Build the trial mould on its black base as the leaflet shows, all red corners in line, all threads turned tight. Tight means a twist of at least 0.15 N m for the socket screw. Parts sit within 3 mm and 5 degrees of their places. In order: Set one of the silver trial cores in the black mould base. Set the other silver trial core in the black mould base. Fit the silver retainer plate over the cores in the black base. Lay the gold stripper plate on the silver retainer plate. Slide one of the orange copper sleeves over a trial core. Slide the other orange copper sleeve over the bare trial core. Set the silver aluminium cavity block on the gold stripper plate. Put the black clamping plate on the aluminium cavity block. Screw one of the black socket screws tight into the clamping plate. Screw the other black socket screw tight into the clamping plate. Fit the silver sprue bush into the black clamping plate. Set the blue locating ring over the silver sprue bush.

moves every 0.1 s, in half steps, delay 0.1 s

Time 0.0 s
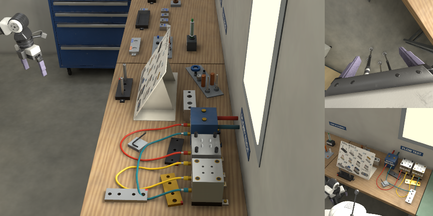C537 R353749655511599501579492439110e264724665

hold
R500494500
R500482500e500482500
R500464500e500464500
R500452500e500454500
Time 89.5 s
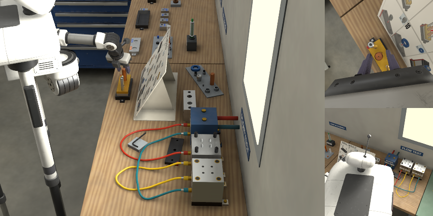C537 R444784712516591538593500462040e344729693

R530430498
R554418497
R573412498500502500500
R586410495498506499500
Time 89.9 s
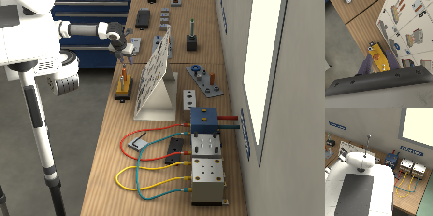C537 R450769712516591538593500462040e351721696

R591412494496508498500
R598416495496510495500
R602422495495512493500
R607426493494512490500
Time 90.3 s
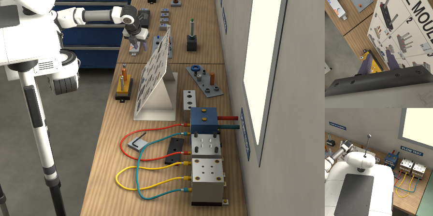C537 R469751711519592535590498457040e370712701

R612436493493512487500
R618448494495514488500
R624470497497514489500
R626494501500512491500
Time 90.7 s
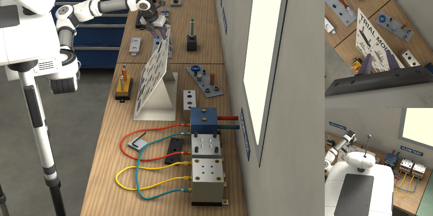C537 R492737710529592528586489449040e390707702

R622522503503510495500
R617548505505510498500
R607570507506510501500
R596584510507508504500
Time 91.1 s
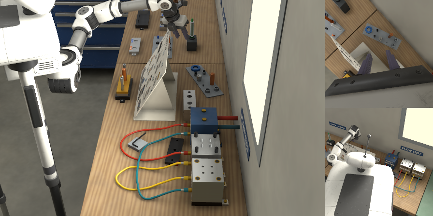C537 R518740710534590526581487443040e411709701

R588592512510508507500
R584598512511508510500
R578602511509506509500
R571602510505506507500
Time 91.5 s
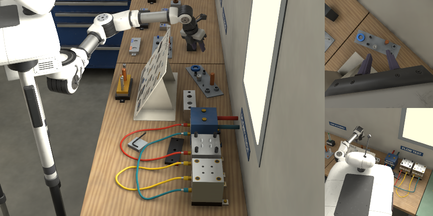C537 R538759712530591529577494437040e431717696

R561592509504506505500
R547576509505504503500
R533558506504502502500
R520542504502502501500
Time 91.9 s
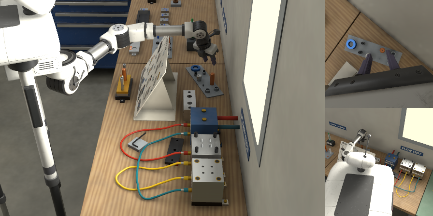C537 R551777714527591530575499434040e445726689

R510528503
R505518503
hold
hold
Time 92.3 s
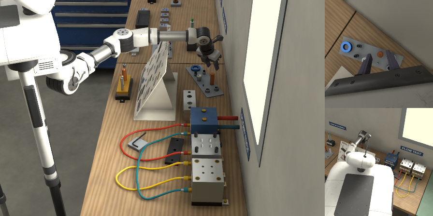C537 R554784714527591531575500433040e448730687

hold
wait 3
R500502500
Re499476497
Re499454493
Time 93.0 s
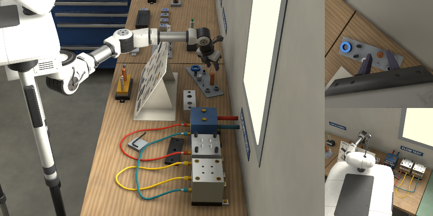C537 R554785714527591531575500433040e449730687

Re504448488
Re505456487
Re506458485
Re508456481
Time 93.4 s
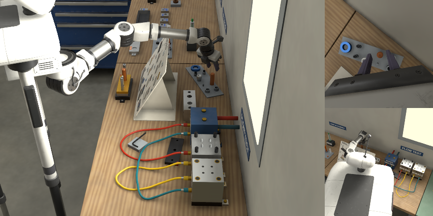C537 R554785714527591531575500433040e449720685

Re508460480
Re507470483
R499500502
hold
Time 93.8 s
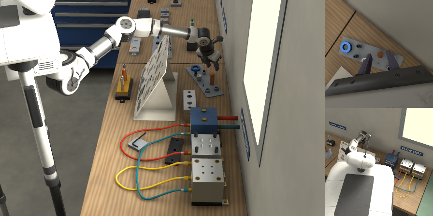C537 R554784714527591531575500433040e451713681

hold
hold
R500514500
R500526500500502500500
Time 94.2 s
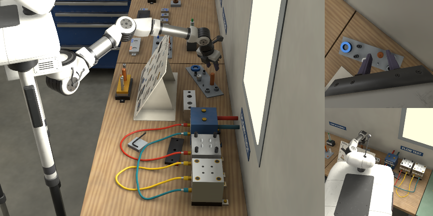C537 R554785714527591531575500433040e451712681

R500532500
R500528500
R498524499
R501522498
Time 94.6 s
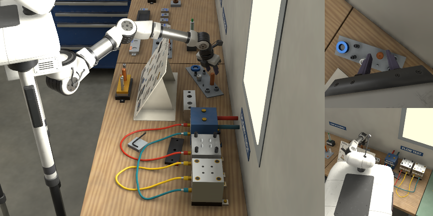C537 R554791714527591531574500433040e451715681

R500520500
R500520500
R499518502
R500516500
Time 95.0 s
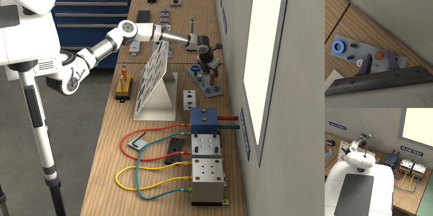C537 R554795714527591531574500433040e452717682

R500510500
hold
hold
R500500500
R500500500500500500460
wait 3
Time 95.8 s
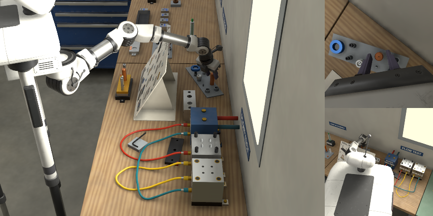C537 R554797714527591531574500433040e452718682

hold
hold
hold
hold
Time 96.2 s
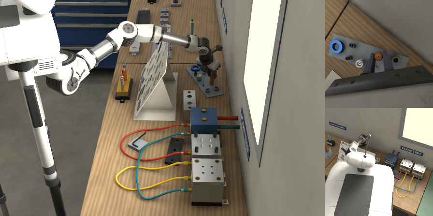C537 R554797714528591531574500433022e452718682

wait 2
R500498500
R500488500
R498472499
R487450495
R472434490e463458519
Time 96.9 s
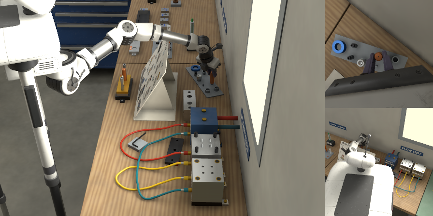C537 R554793714527591531574500433021e452717682

R456416484e447444524
R445406480e434448531
R437398478497496501500e427464536
R432394478497492501500e427488541
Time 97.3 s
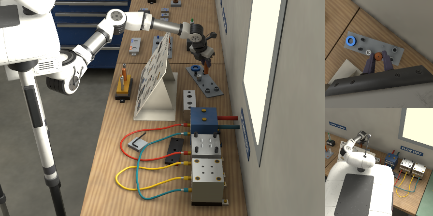C537 R544775711528591531574500433021e441706686

R430394479497488501500e433500537
R428394478499484502500e441504530
R425396479499482502500e449502523
R423396482497482501500e452484513
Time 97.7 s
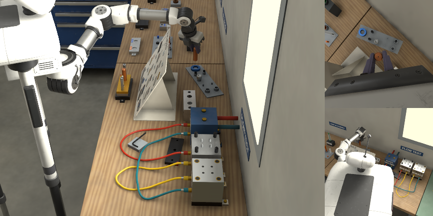C537 R529753706524591532580500440021e427704694

R420400485497480501500e454482510
R417402486499478502500e454478505
R412414492499478502500
R406430498499480502500
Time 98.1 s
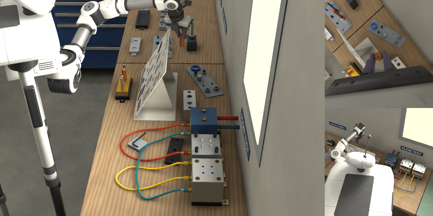C537 R512732703519592535588500452021e416701697

R402464505499480502500
R402500510499480502500
R401536509499480502500
R398562505500480500500
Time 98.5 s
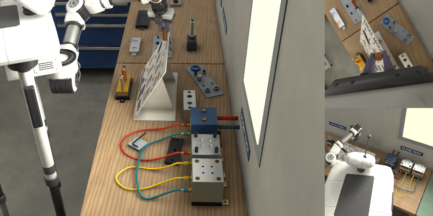C537 R492727704514592537594500465021e401696697

R396574500500478500500
R396578495500478500500e411536510
R398580492500480500500e410528500
R400580488500480500500e411518489
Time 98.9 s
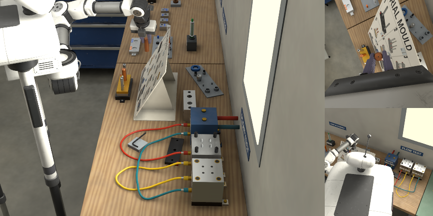C537 R470742704509591540598500480021e381702700

R404576486502482501500
R411570485502484501500
R426558486500488500500
R442546490500492500500
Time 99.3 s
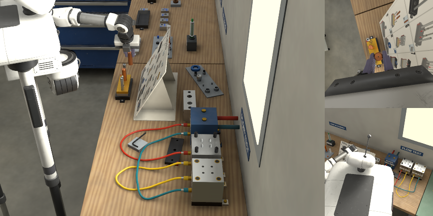C537 R451758701504591542600500492021e363707697

R459534492500494500500
R473524495
R486514497499498502500
R492506498
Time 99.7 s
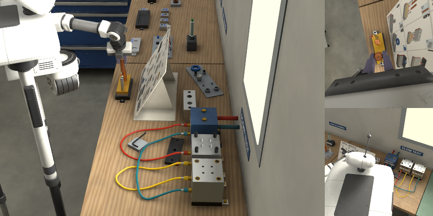C537 R443765699502591542600499496021e354711695

R498502499
hold
hold
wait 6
R499508497
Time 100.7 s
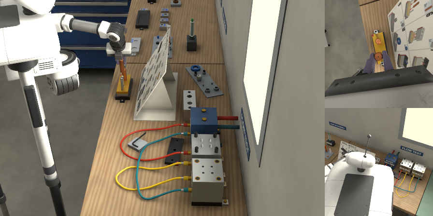C537 R443765699502591542600500496021e354711695

R499516497
R501520498
R500518500
R500514500
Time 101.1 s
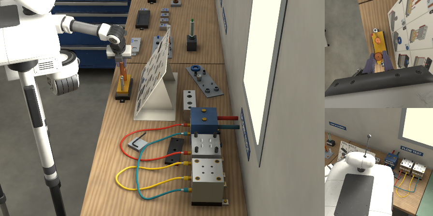C537 R443769699502591542600500496021e354712695

R500512500
R500510500
R500510500
R500514500
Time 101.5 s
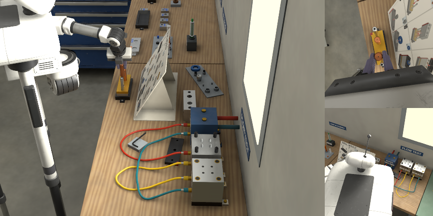C537 R443771699502591542600500496021e354713696

R500518500
R500524500
R500532500
R500538500
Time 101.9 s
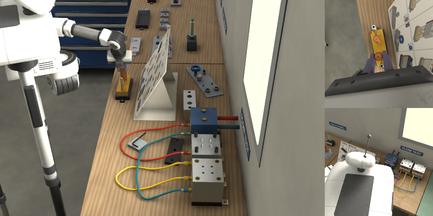C537 R443776699502591542600500496021e355715696

R498538499
R499530497
R501520498
hold
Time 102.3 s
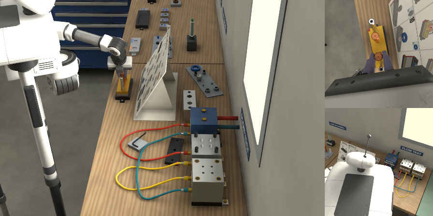C537 R443783699501591542600500496021e355718698

R500502500
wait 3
R500502500
R500506500
R500508500
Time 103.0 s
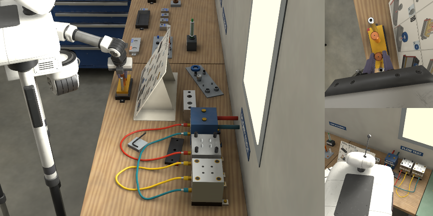C537 R443784699502591542600500496021e356719698

R500506500
hold
R500500500
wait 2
R500500500500500500540
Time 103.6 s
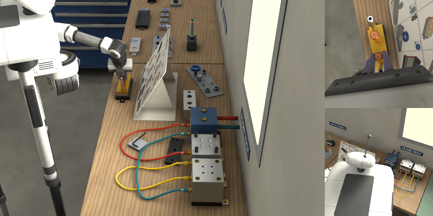C537 R443786699502591542600500496021e356720698

R500500500500500500540
R500500500500500500540
R500500500500500500540
R500500500500500500540
R500500500500500500533
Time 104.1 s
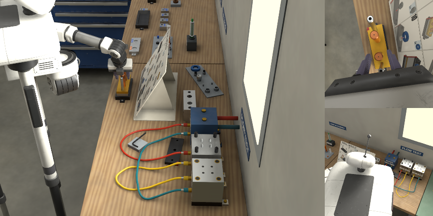C537 R443786699501591542600500496053e356720698

hold
hold
hold
hold
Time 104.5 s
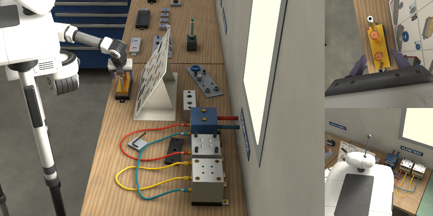C537 R443786699501591542600500496078e356720698

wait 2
R500492500
R500478500
R504462497
R511450492498500499500
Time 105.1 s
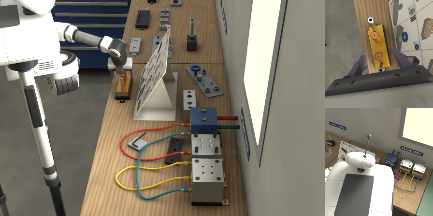C537 R443784699502591542600500496078e356719698

R526438484495500497500
R546426472492500498500
R563418461488502493500
R574414453486502488500
